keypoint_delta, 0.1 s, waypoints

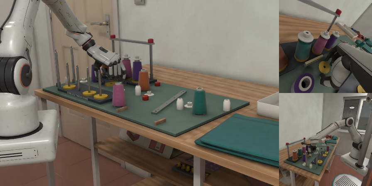R -148 441 1711, 3 99 12, 97 0 -25, 39, tips 21 25 168, 21 108 169, 9 62 106, -14 57 94, -30 56 85. Base. Camera 466, -1 28 96, 100 3 0

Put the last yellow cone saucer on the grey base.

R501503498503500501495500504t501500500i500499500m500500499r500500500l500500500 B500500500
